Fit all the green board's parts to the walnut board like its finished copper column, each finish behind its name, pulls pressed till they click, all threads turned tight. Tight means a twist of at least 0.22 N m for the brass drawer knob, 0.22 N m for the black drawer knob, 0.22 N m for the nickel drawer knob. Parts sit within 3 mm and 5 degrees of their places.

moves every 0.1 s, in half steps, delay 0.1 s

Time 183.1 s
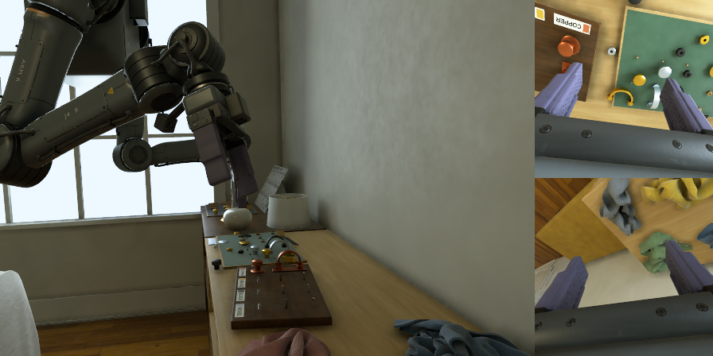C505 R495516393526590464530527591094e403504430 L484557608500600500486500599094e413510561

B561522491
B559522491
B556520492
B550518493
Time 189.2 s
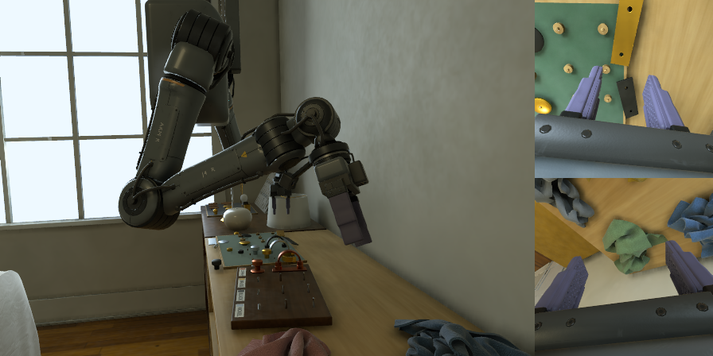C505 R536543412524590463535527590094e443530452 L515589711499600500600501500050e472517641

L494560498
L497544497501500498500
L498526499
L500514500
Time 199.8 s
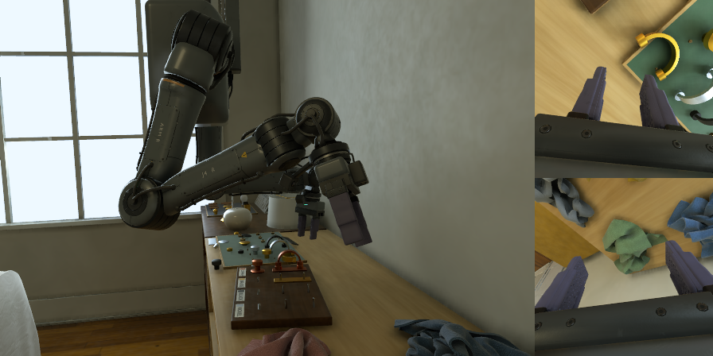C505 R536543412524590463535527590094e443531452 L534589618486599497422491562043e458536592

L494504614508458509500
L488504615508458509500
L483504615508458509500
L478504614508458509500
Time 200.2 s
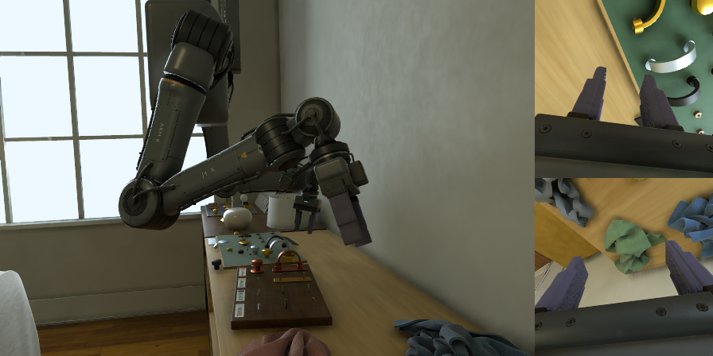C505 R536543412524590463535527590094e443531452 L532590644480598496407483532043e465535603

L477504613509460508500
L475504612509460508500
L472504612511458509500
L472504612511460509500
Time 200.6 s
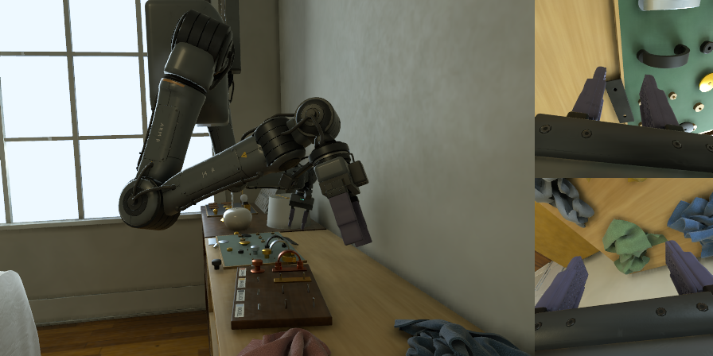C505 R536543412524590463535527590094e443531452 L526591669475597494403475500043e472530617

L473506608511462509500
L477512597511464509500
L483528571508474506500
L489542545506484502500
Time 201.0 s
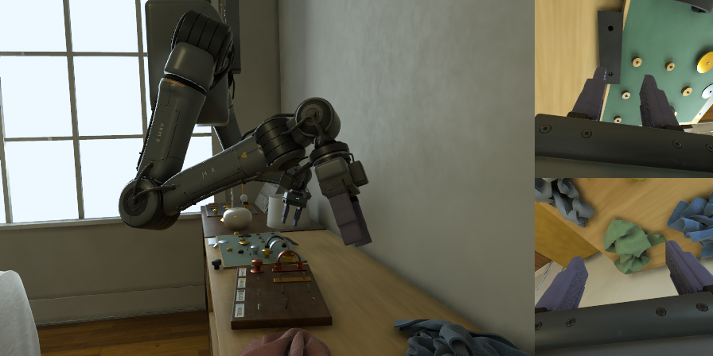C505 R536543412524590463535527590094e443531452 L521593692470595493410469470043e481522630

L496542520
L501532506
L502516501
hold
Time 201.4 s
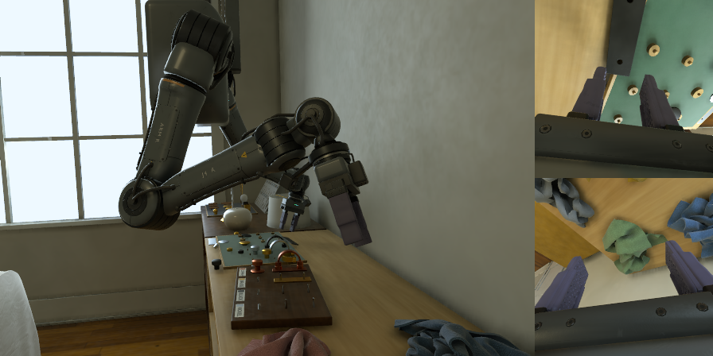C505 R536543412524590463535527590094e443531452 L520601696470595493411469466043e485519632

hold
L513504490503498490508
L525508482505498478500
L531512471506498471500
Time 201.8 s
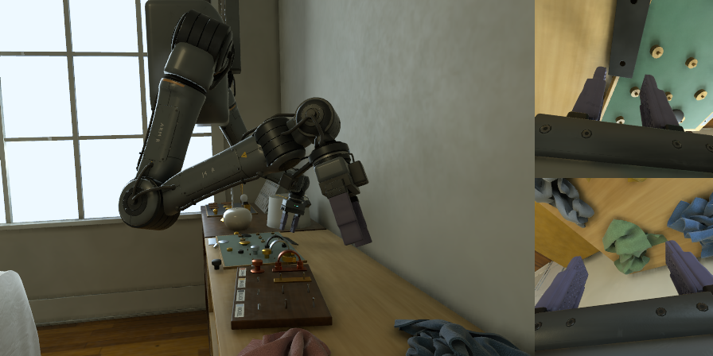C505 R536543412524590463535527590094e443531452 L522602695475597495410475464043e484522628

L537512471507496467500
L532508477507496472500
L521504484505498481500
L509502492503500490500
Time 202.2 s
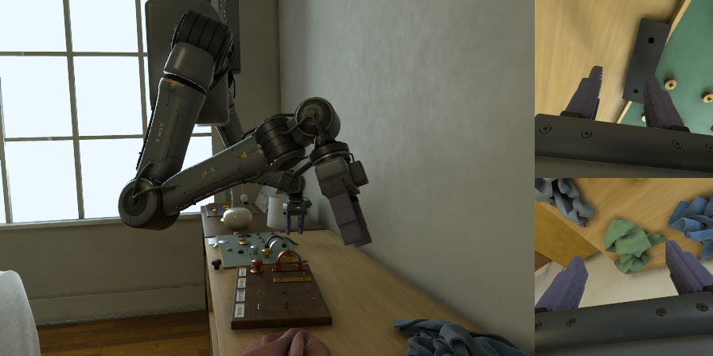C505 R536543412524590463535527590094e442531452 L529604690497600499408497462051e482528616

hold
hold
hold
L501512498
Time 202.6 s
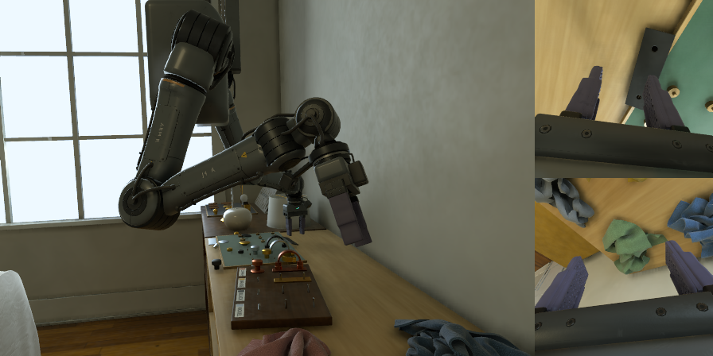C505 R536543412524590463535527590094e443531452 L529604689500600500408500462051e482528615

L503524497500502500500
L503524497500504500500
L503518500
L505512504
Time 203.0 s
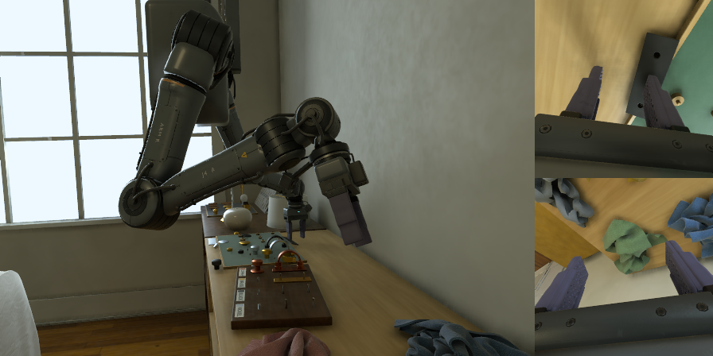C505 R536543412524590463535527590094e443531452 L530609689500600500407500463051e484528616

L507512504
L509516502
L508518499
L508518499498500499500
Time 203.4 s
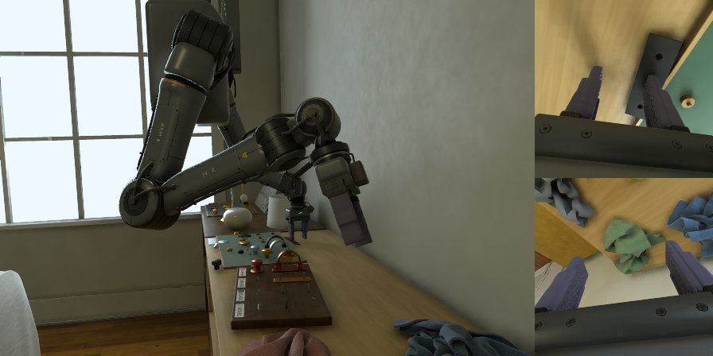C505 R536543412524590463535527590094e442530452 L533609691499600501407499463051e486526619

L510520498
L514518499
L518518500
L522508505
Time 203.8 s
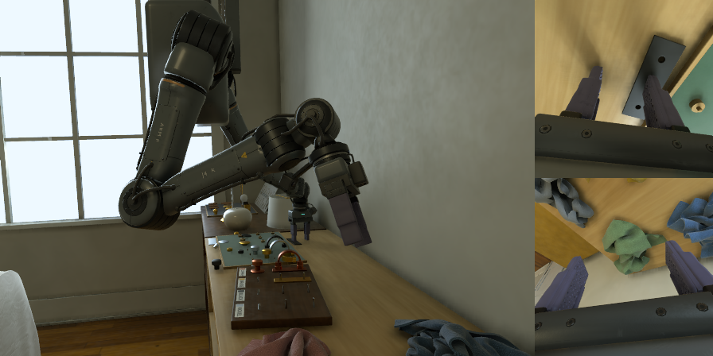C505 R536543412524590463535527590094e442531452 L536611691499600500407499463051e490523622

L517506504
hold
L505506497
hold
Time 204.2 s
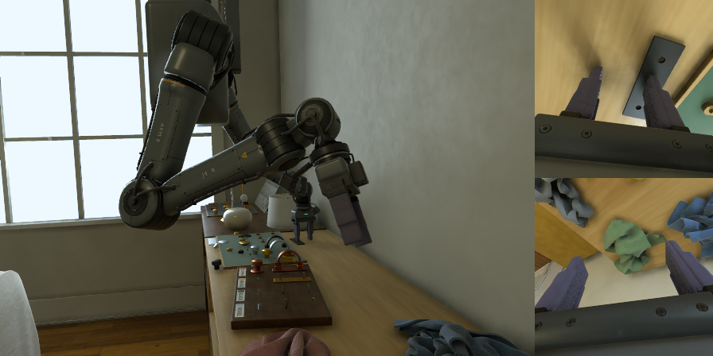C505 R536543412524590463535527590094e443531452 L538611693499600500407499463051e492521624

hold
L499488492
L496472483
L485470464
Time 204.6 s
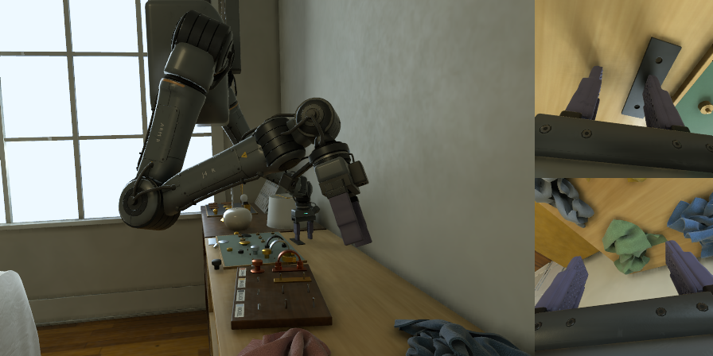C505 R536543412524590463535527590094e443531452 L538608691500600500407500463051e490523621

L478476448
L480484449
L487488466
L496492486
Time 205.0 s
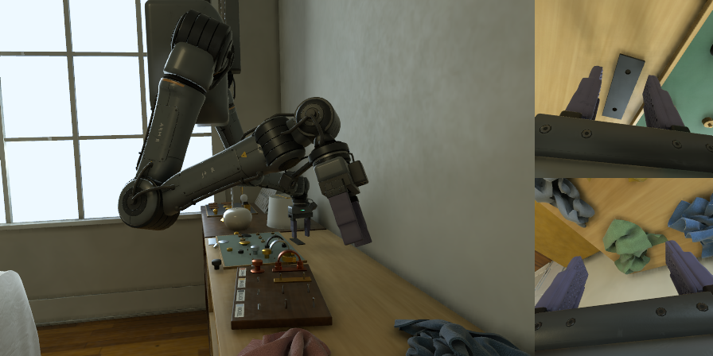C505 R536543412524590463535528590094e443531452 L534604681500600500407500463051e482530610

hold
hold
hold
L496500515500506500500
L491500529500512500500
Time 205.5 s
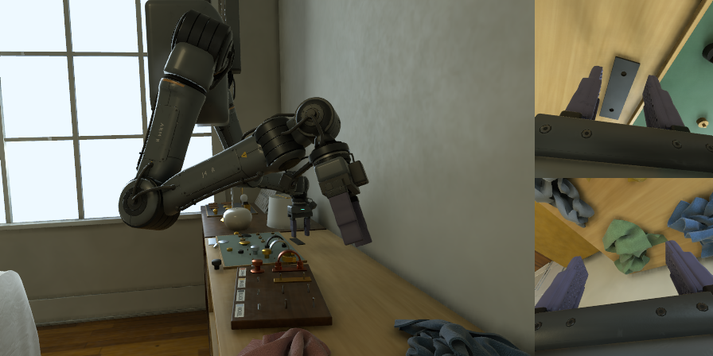C505 R536543412524590463535527590094e443531452 L534604681500600500407500464051e482530611

L492500532500512500500
L495500525500510500500
L497500513
hold
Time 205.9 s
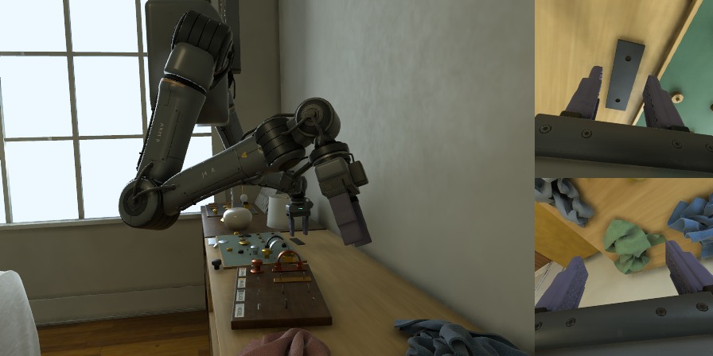C505 R536543412524590463535527590094e443531452 L532604687500600500404500472051e483528615

hold
hold
L495508509500502500492
L492518519500504500500
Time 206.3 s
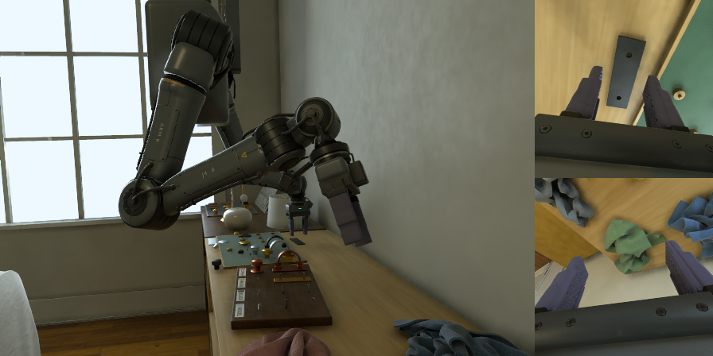C505 R536543412524590463535527590094e443531452 L532605688500600500404500472051e483528615

L494526516
L499530507
L500528500
L500522500
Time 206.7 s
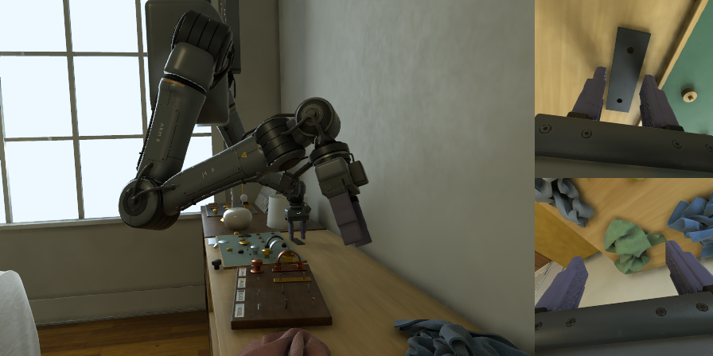C505 R536543412524590463535527590094e443531452 L531611690500600500404500473043e485526618

L500512500
hold
hold
hold
L500502500500502500460
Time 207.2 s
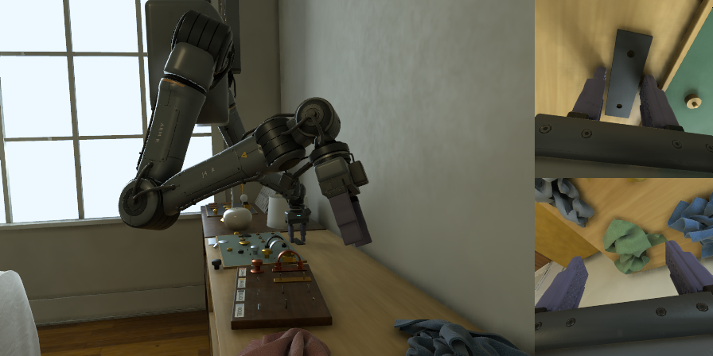C505 R536543412524590463535527590094e443531452 L531612690500600500404500473042e485526619

L500502500500502500460
L500502500500500500460
hold
L498504499500500500490
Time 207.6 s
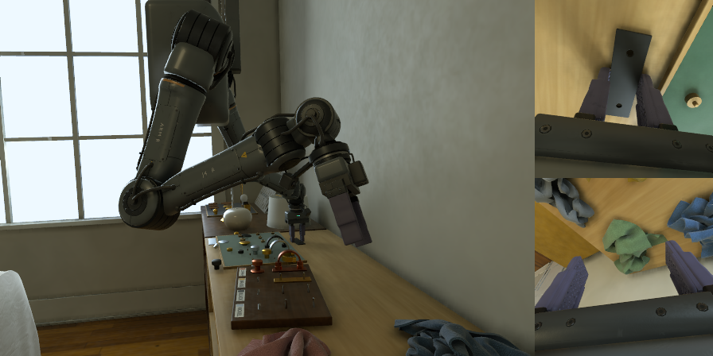C505 R536543412524590463535527590094e443531452 L531612690500600500403500474034e485526619

L498504499500500500490
L498504499500500500490
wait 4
L500484497
L499462494
L503434484
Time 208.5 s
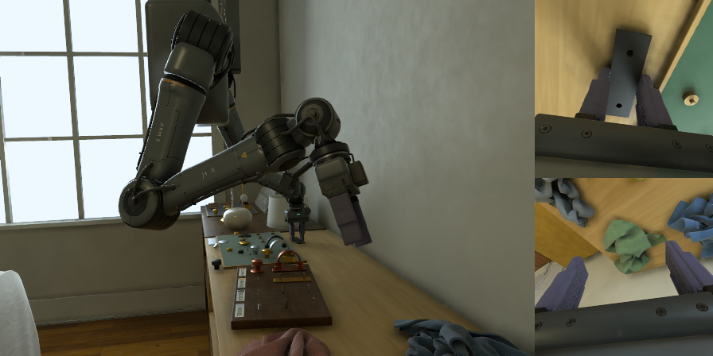C505 R536543412524590463535527590094e443531452 L531608689500600500403500474034e484527617

L506416464499502502500
L510426431499520502500
L514448405499536502500
L513472386499540502500
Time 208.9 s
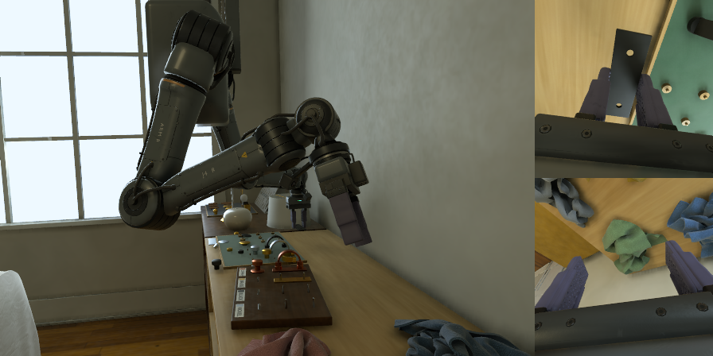C505 R536543412524590463535527590094e443531452 L533592676500600501401500488034e475532607

L517484379498540499500
L518492378498540499500
L515494378499538502500
L514492379499538502500
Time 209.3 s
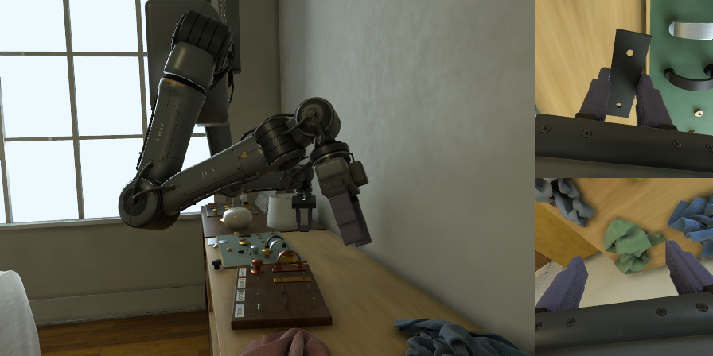C505 R536543412524590463535527590094e443531452 L537590649500600501402500518034e464536595

L512492378498538499500
L507494379498538499500e458500463
L502494378499538502500e459498471
L500492378499538502500e460498483
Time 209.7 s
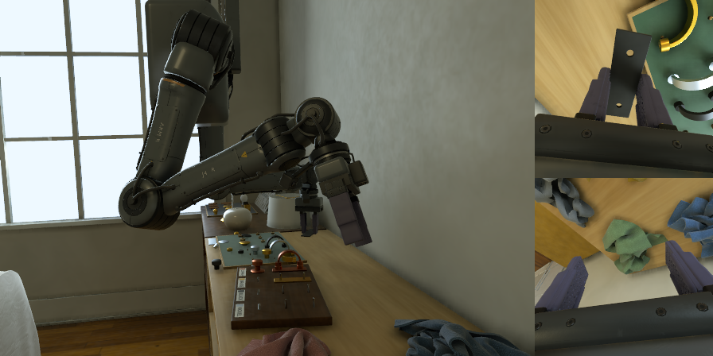C505 R536543412524590463535527590094e442530452 L538588621500600500411500546034e454536588

L496492380498540499500e461498491
L490492380498540499500e463496498
L486492379500538500500
L483492379499538502500
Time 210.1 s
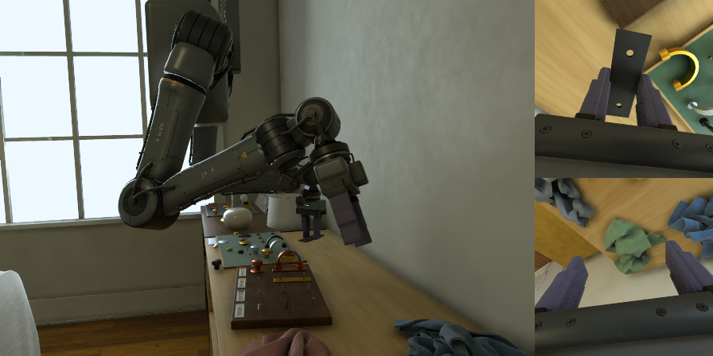C505 R536543412524590463535527590094e442530452 L536586594500600501429500570034e446535589

L479492381497538500500
L473492382498538499500
L467494382500538500500
L466494384499538502500
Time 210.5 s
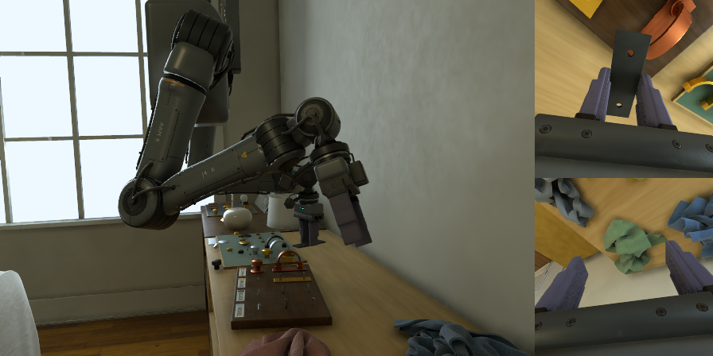C505 R536543412524590463535527590094e442530452 L530585568500600500452500588034e443534593

L467492382499538502500
L465492383500538500500
L463496384498538499500
L466512394497538500500
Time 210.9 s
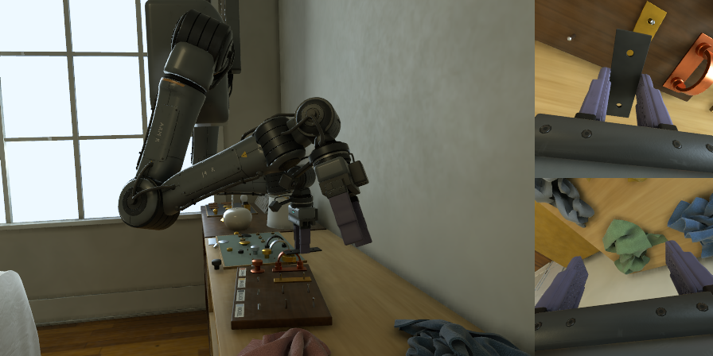C505 R536543412524590463535527590094e442530452 L522583542500600500479500598034e449535594

L471530406499536502500
L482548434500522500500
L491560464500508500500
L496554489
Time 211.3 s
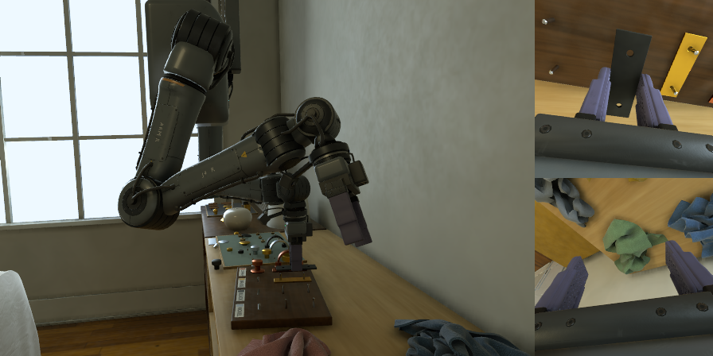C505 R536543412524590463535528590094e442530452 L518593526500600500497500600034e455536591

L500536497
L502518501
hold
hold
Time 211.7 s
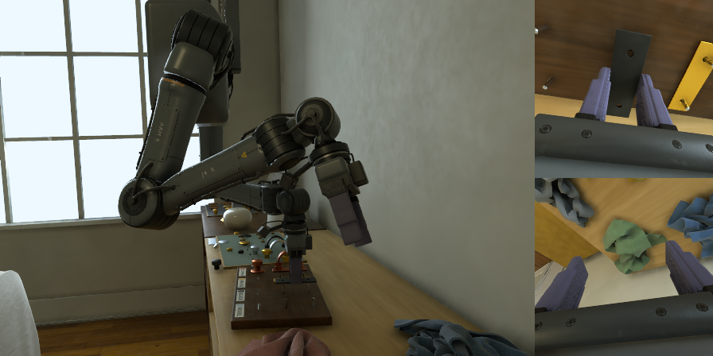C505 R536543412524590463535527590094e442530452 L518598526500600500497500600034e455536591

hold
L500500500
L500504500
L500508500
L500510500
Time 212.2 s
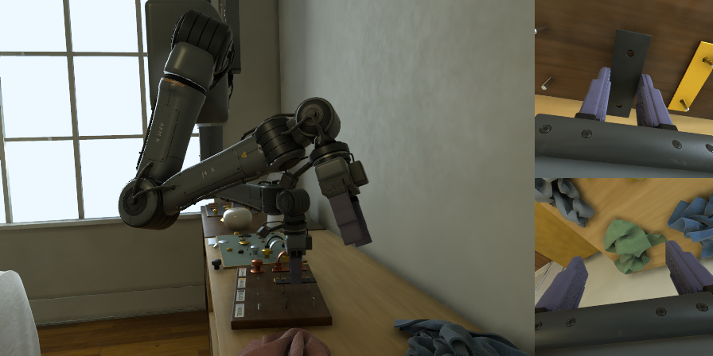C505 R536543412524590463535527590094e442530452 L518598526500600500497500600034e455536591

L500510500
L500510500
L500510500
L500510500
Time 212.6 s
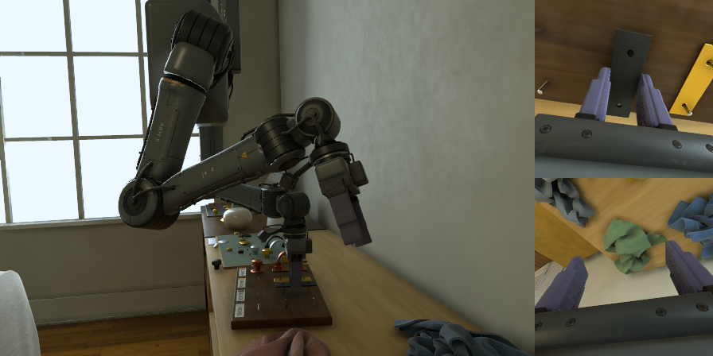C505 R536543412524590463535527590094e442530452 L518601526500600500497500600034e456536591

L500510500
L500510500
L500510500
L500510500
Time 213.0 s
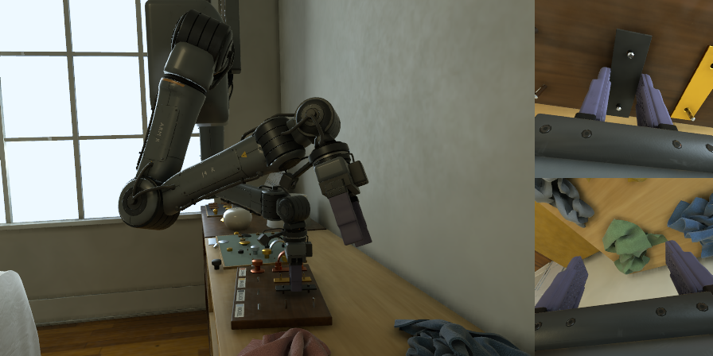C505 R536543412524590463535527590094e442530452 L518603526500600500497500600034e456536591

L500510500
L500510500
L500510500
hold
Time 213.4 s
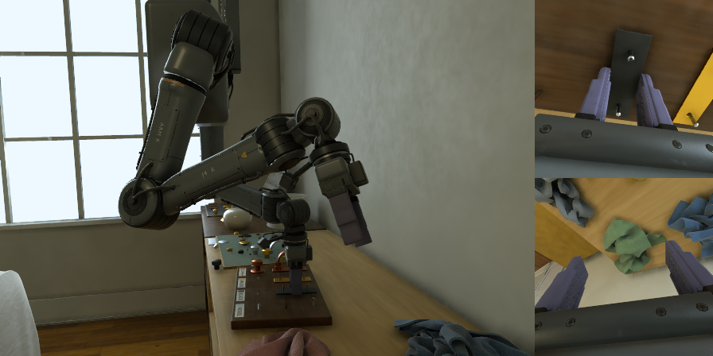C505 R536543412524590463535527590094e442530452 L518606526500600500497500600034e457536591

hold
L500502500500500500513
hold
hold
hold
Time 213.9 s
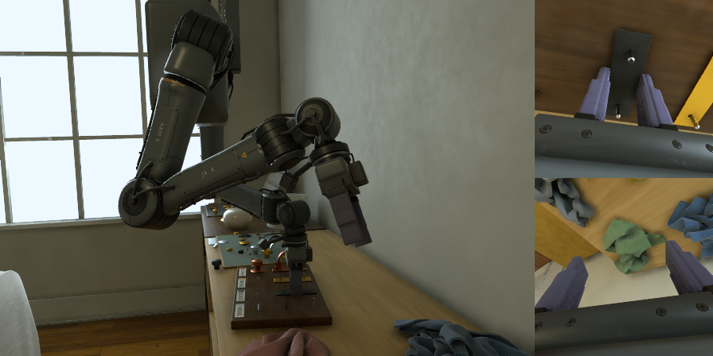C505 R536543412524590463535527590094e442530452 L518606526500600500497500600047e457536591

hold
hold
L500482500
L500458503
L504430514
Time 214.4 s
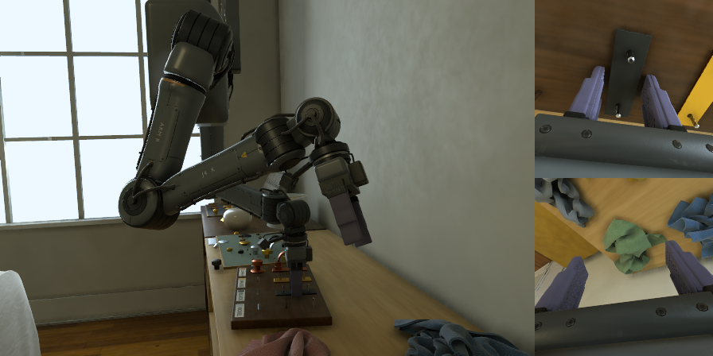C505 R536543412524590463535527590094e442530452 L518603526500600500497500600047e456536592

L510414532500496500500
L518422557500476500500
L525442580500456500516
L530468595500448500500
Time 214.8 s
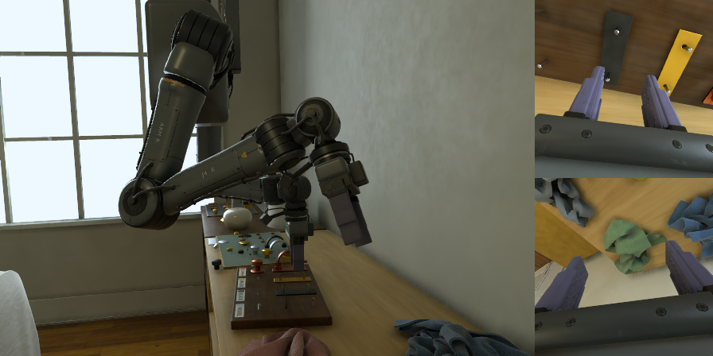C505 R536543412524590463535527590094e443530452 L521586535500600499484501599047e450535594

L534488606502444501500e471496504
L535500612502444501500
L535506612502446501500
L536508613501446498500
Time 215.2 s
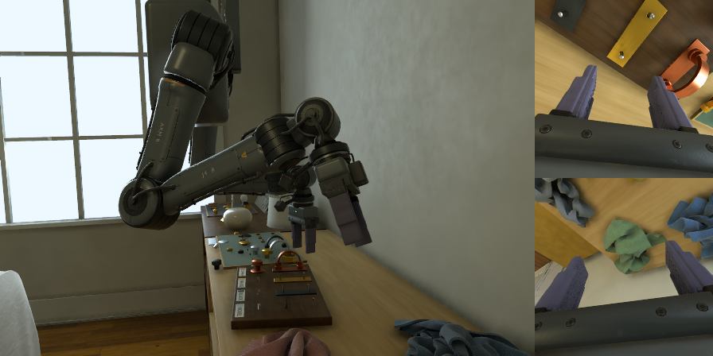C505 R536543412524590463535527590094e443530452 L528584559500600499445501584063e444535593

L534508613501446498500
L528506614502446501500
L521508613502444501500
L511508613501442498500
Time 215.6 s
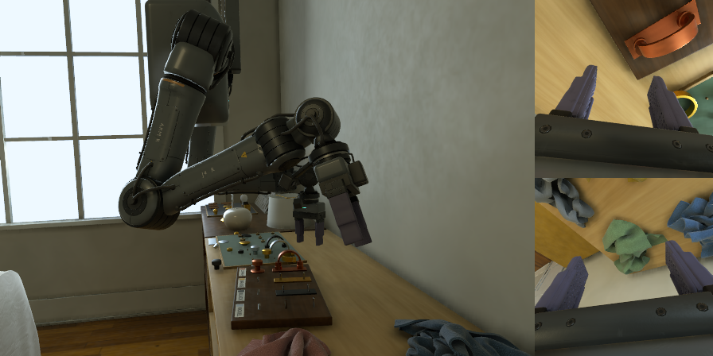C505 R536543412524590463535527590094e442530452 L534585584500600499416500554063e445535590

L500508614501442498500
L488508612503440500500
L479508610503440500500
L466508607502440501500
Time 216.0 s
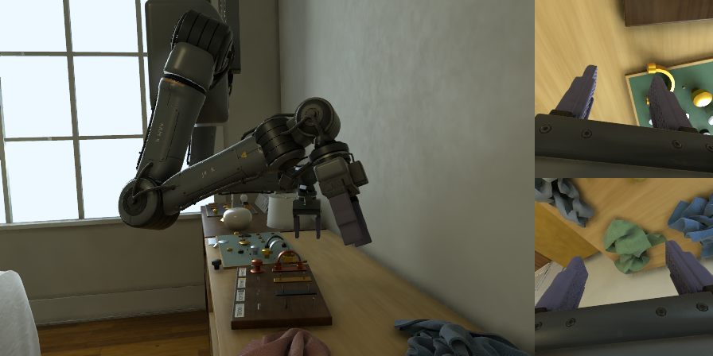C505 R536543412524590463535527590094e442530452 L533587609500600500401500512063e445535588

L453508601500440500500
L444508596501442498500
L435508591502442501500
L425508588502444501500
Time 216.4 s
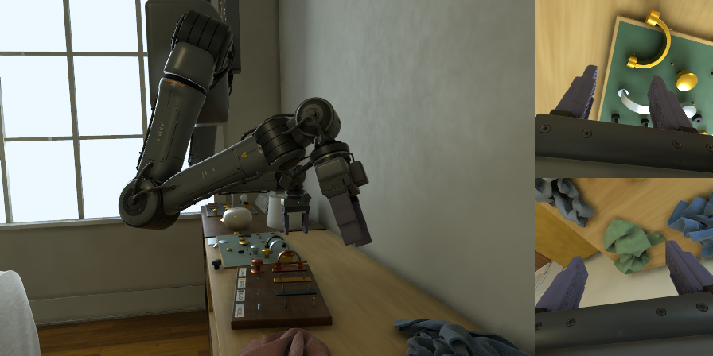C505 R536543412524590463535527590094e442530452 L522589631501600499406500467063e445535585

L418508583502446501500
L414508576502446501500
L411508577502446501500
L412508578502446501500
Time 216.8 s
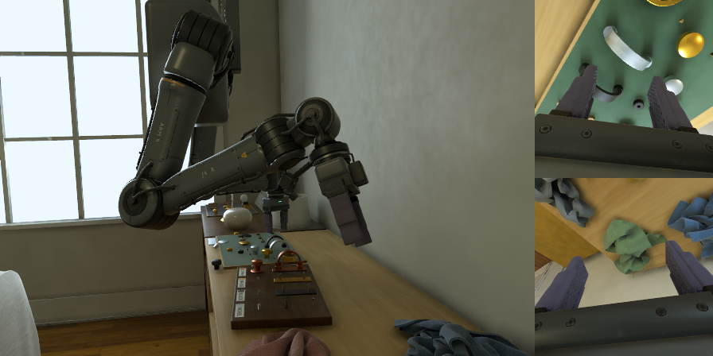C505 R536543412524590463535527590094e442530452 L503590650500600500428500431063e447535582

L412506578502448501500
L415506575500450500500
L419510570500452500500
L437520554502460501500
